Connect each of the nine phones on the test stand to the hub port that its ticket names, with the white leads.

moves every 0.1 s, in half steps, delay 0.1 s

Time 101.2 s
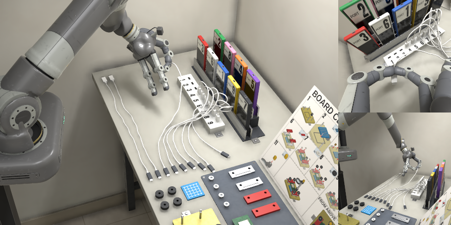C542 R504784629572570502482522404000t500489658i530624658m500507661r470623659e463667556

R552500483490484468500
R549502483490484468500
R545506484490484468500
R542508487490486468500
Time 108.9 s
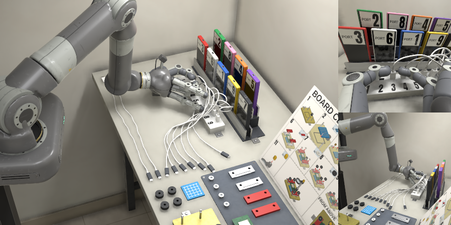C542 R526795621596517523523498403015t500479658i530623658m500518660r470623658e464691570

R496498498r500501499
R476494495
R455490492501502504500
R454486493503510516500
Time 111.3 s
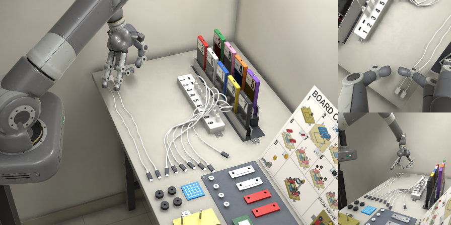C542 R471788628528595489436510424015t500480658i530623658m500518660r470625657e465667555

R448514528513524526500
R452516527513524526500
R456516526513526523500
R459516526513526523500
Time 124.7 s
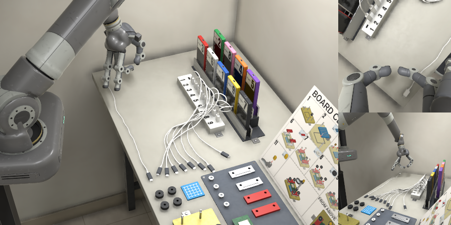C542 R470787631533594497440519422014t500480658i530625657m500518660r470625657e465665554

R444510513510522529500e523518490
R446514511510522529500
R446516511509524527500
R448520511509524527500
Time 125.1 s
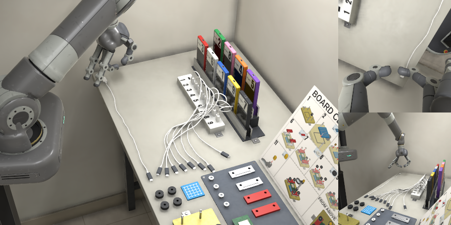C542 R457789634511599500424509435014t500480658i530625657m500518660r470625657e469669552

R451522509510524526500
R463526507510526526500
R470528506510526523500
R480526505508520517500
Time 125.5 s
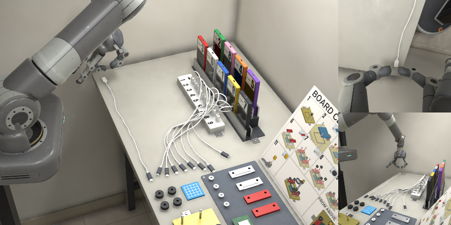C542 R446794637492600506413496452014t500480658i530625657m500518660r470625657e473673551

R489522502505512512500
R496512498
hold
R500500500
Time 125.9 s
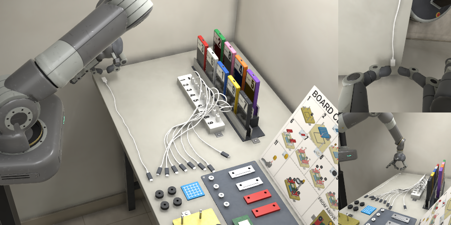C542 R443799637484598511408490461014t500480658i530625657m500518660r470625657e476677550

hold
R501506499
R506534492501500501500
R508562488e518540502
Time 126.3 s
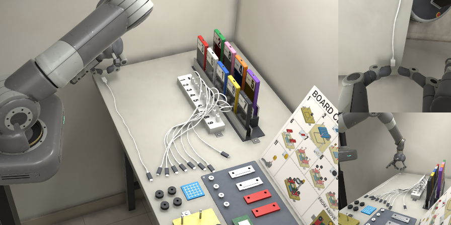C542 R443799637484598511409490461014t500480658i530625657m500518660r470625657e476677550

R508558490e514538506
R503536497
R499516499
hold
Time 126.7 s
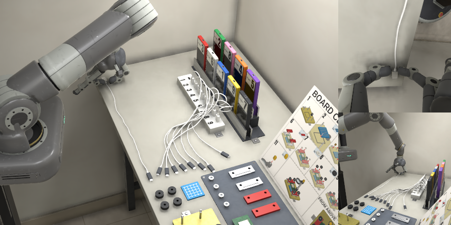C542 R445810636483598512409489461014t500480658i530625657m500518660r470625657e479684551

hold
Rt500503501m500495500
hold
Rt500503501m500495500
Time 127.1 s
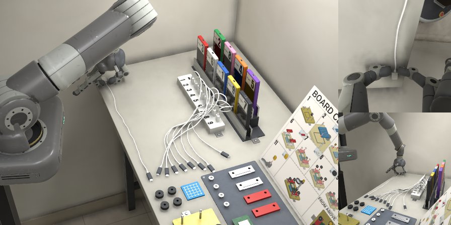C542 R445811636484598512409490461011t500481657i530625657m500516660r470625657e479684551

Rt500503501m500495500
Rt500503501m500495500
Rt500503501m500495500
Rt500504501m500495500
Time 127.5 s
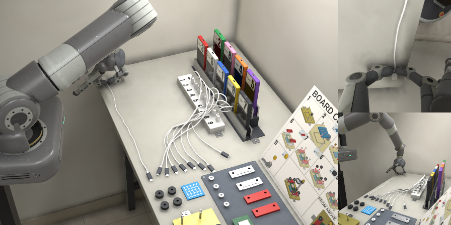C542 R445811636484598512409490461002t500485658i530625657m500510660r470625657e479684551

Rt500504500m500495500
Rt500502499i500499501m500494497r500499501
Rt500510493i500494505m500481487r500494505
Rt500518488i500493506m500471478r500493506
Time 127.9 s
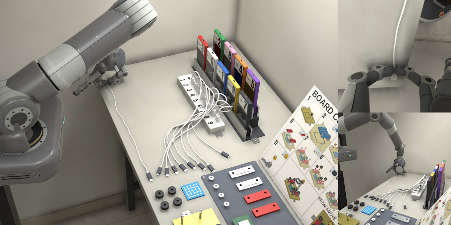C542 R445811636484598512409490461000t500487658i530624657m500508661r470624657e479684551

R500502500t500520486i500492506m500468474r500493506
Ri500492506r500492506
Rt500520486i500492506r500492506
Ri500492505r500492506
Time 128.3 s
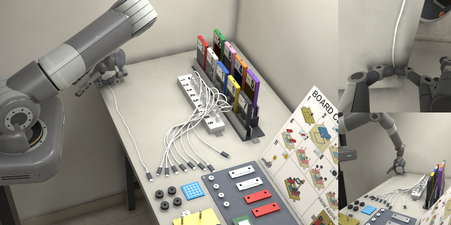C542 R445811636484598512409490461000t500488657i530615664m500507660r470615665e479684551

Ri500512490r500512490
Ri500514489
Ri500512491r500513489
Ri500506495
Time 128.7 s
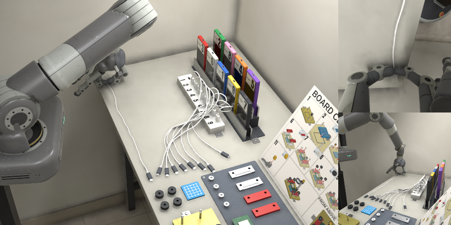C542 R445811636484598512409490461000t500488658i530623658m500507661r470623659e479684551

Rr500502498
hold
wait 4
R501482499500496497500
R507464499498492491500
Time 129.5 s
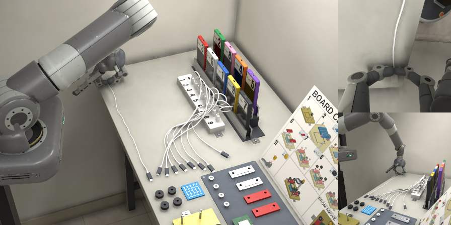C542 R445811636484598512409490461000t500488658i530626656m500507661r470626656e479684551

R517454501495486483500
R524454503493478477500
R533458500493476474500
R538460501494478473500
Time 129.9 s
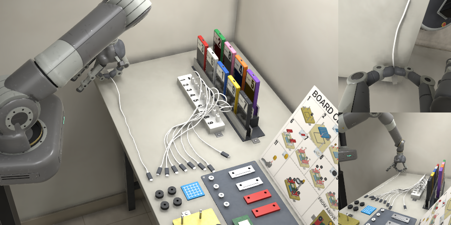C542 R448802636494600508413499451000t500488658i530626656m500507661r470626656e474677552

R547462501493478471500
R552466501493478471500
R558470502493480471500
R561472502492482470500
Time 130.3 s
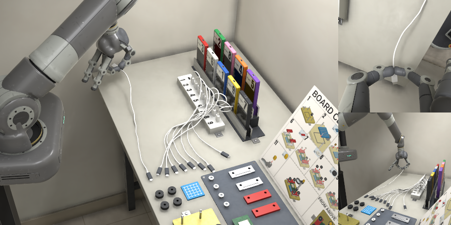C542 R459794636514599504424513436000t500488658i530626656m500507661r470626656e468669554

R561476502492482470500e481492515
R561480502490480471500e487496512
R564484499490482471500e485498513
R565484501490484468500e484498515
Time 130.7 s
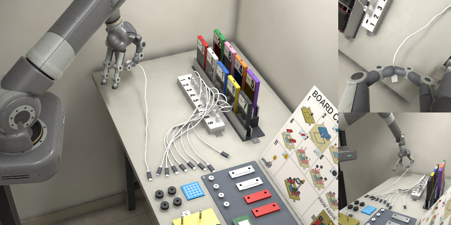C542 R473788636535594501439524424000t500488658i530626656m500507661r470626656e464667556

R562486503490482468500
R561490502489482470500
R559494500489484470500
R559494500489484470500
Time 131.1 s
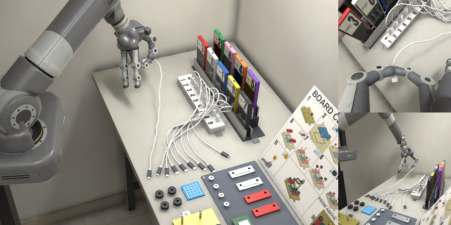C542 R488785636555583500456529415000t500488658i530626656m500507661r470626656e461667559

R555496501489484470500
R552500501487484471500e495522521
R550502501486484470500e496524520
R550504498486484470500
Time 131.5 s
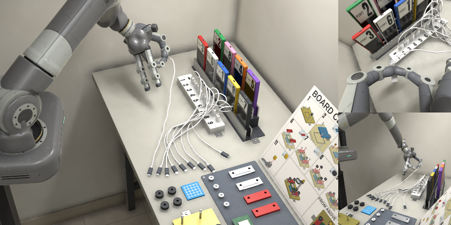C542 R501784637572569501474528408000t500488658i530626656m500507661r470626656e459670563

R544506501486484470500
R541506501487484471500
R538508501487484471500
R537510499485484471500
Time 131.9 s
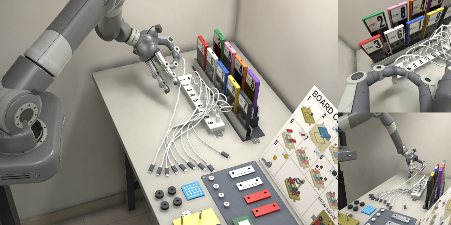C542 R512784637586551504492522403000t500488658i530626656m500507661r470626656e458676568

R530512500485484471500
R528512501485484471500
R524514500485482471500
R521516500486484472500
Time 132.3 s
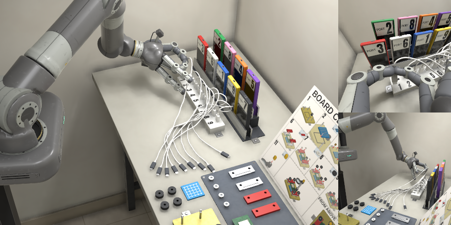C542 R519786638594532510508510401000t500488658i530626656m500507661r470626656e456683573

R514516501490488480500e499536514
R510514502494492487500e504528507
R504510499496496493500
R501502499
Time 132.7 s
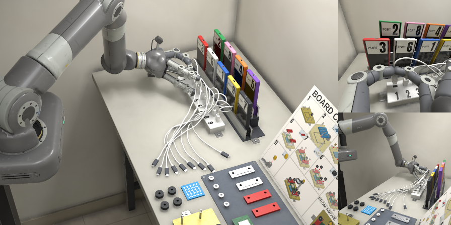C542 R523790638597518517518499402000t500488658i530626656m500507661r470626656e456691577

hold
hold
hold
hold
R499512499
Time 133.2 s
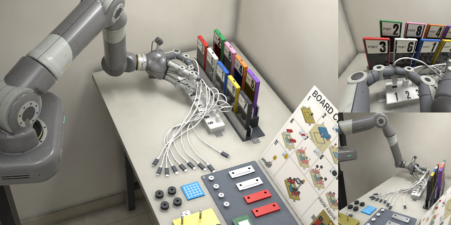C542 R523790638597517518518498402000t500488658i530626656m500507661r470626656e456692577

R499522499500498503500
R500520500
R503510500
R503506500
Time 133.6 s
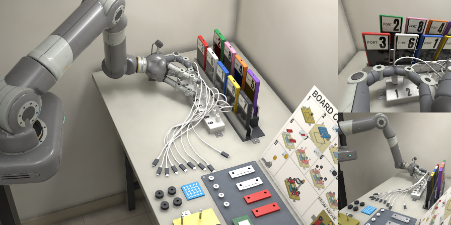C542 R523793638597518519519498402000t500488658i530626656m500507661r470626656e456694577

R503506497
R500508497500500500500
R497512497
R493516493
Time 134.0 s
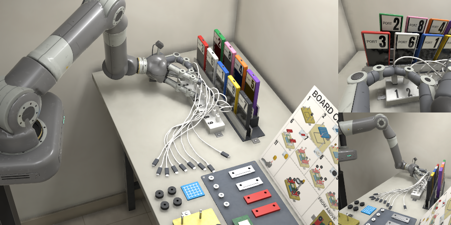C542 R523794638597518519519498402000t500488658i530626656m500507661r470626656e456695577

R489520488
R487526485
R484532482
R485534484
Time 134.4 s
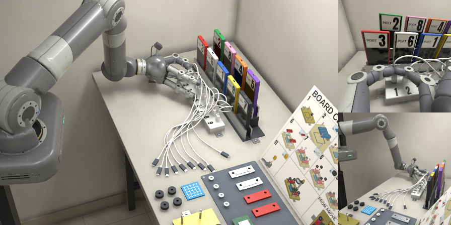C542 R522794637597517519519499402000t500488658i530626656m500507661r470626656e456696578

R488536487
R490530492
hold
hold
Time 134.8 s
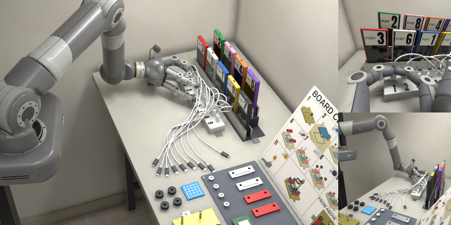C542 R521796636597516519519499402000t500488659i530626656m500507661r470626655e455697578

R494514497t500495499i500499501m500508498r500499501
R499500501t500491499m500514498
R499498501t500490499m500516498
Rt500490500m500511501r500499501
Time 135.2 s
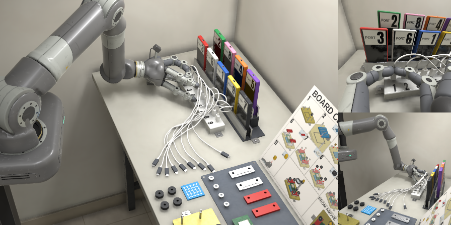C542 R521796636597518519519499402002t500485657i530626656m500510659r470626656e455696578

R497498497t500497500m500502501
R496498498t500501500m500498501
Rm500497501
hold
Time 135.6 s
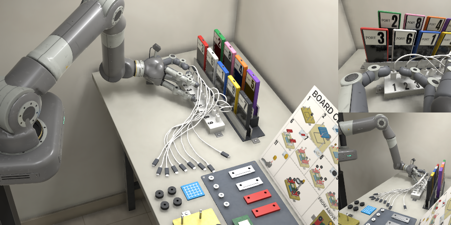C542 R521795636597518519519498402019t500478657i530625656m500520660r470625657e455695578

Rm500499500
hold
R497500497
R481494485
R465488473496500501500
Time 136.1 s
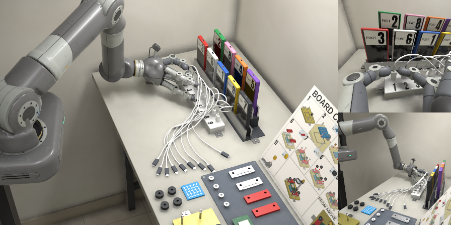C542 R520795636597518519519498402015t500480658i530625656m500518660r470625657e455695578

R465486470485498508500
R473488470477496516500e513448472
R480488469472496520500
R479486471469496520500
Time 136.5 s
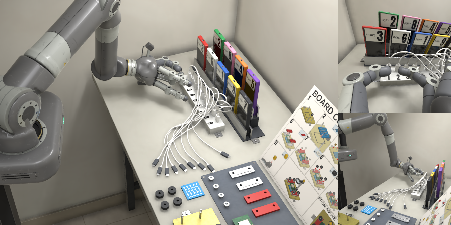C542 R513793630595526518521490403015t500480658i530625656m500518660r470625657e455686575

R476484470469496520500
R479484468471496521500
R482484465472496523500
R483484464472496523500
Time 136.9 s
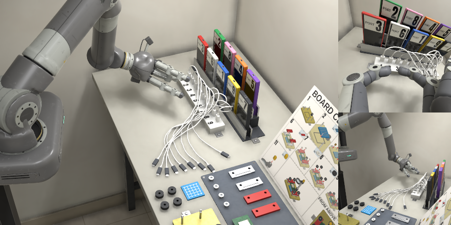C542 R508790623589544514528471408015t500480658i530625656m500518660r470625657e457673567

R482484462473498524500
R484484458473498524500
R484486452475496526500
R484488447475496526500
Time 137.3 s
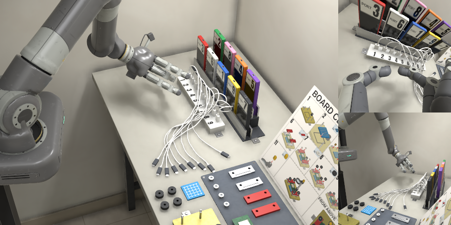C542 R504787614580560505537459417015t500480658i530625656m500518660r470625657e458662558

R486490440476498527500e516466446
R486492434476498527500e517468441
R488494424477496529500e515468438
R487498414480496529500e515468433
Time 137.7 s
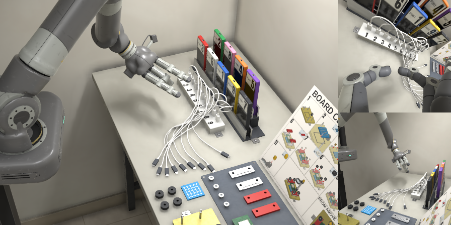C542 R500785601566575495548452426015t500480658i530625656m500518660r470625657e460654546

R489504407481496530500
R491508400484494530500
R492512399487494530500
R494514398489494529500
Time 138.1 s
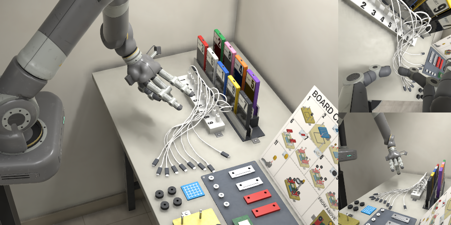C542 R497786580549586487562455436015t500480658i530625656m500518660r470625657e463647530

R495518399491492529500e521492419
R495522402493490531500e524500413
R496526404493488531500e527508414
R496526409496486531500e526514415
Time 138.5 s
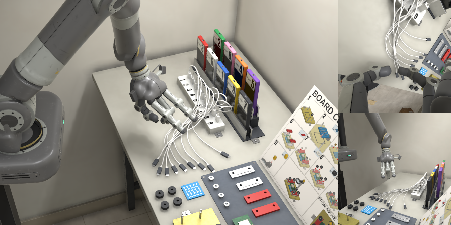C542 R495790558530594483575466443015t500480658i530625656m500518660r470625657e467645513

R498528423497482532500
R502528442497482530500
R502524466499486523500
R498520483499490514500
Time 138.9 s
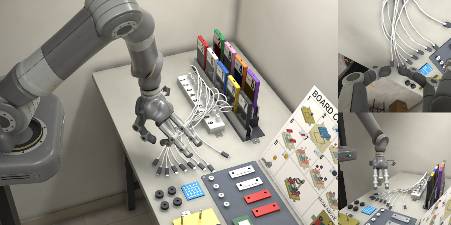C542 R494796541509598483587484454015t500480658i530625656m500518660r470625657e473649495

R499512493
hold
R500500500500500500500
hold
